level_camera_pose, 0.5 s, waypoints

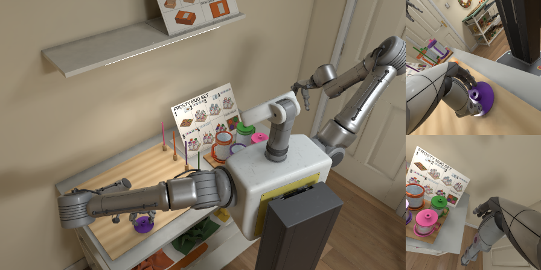R 469 933 1361, 0 100 0, -42 0 91, 104, tips 9 -10 133, 25 112 135, 7 113 135, -11 113 131. L -258 1282 914, 3 100 3, -94 4 -34, 45, tips 14 -20 134, 26 -81 135, 7 -82 135, -11 -43 71. Base. Camera 1320, 0 64 76, 100 -1 0
R617733590500600500458500591104t500500500i500500500m500500500r500500500 L436821479503600503406504466045t500500500i500500500m500500500r500500500 B500500500

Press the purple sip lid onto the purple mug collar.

L435821478502600503406503466034t502492500i500506500m500507500
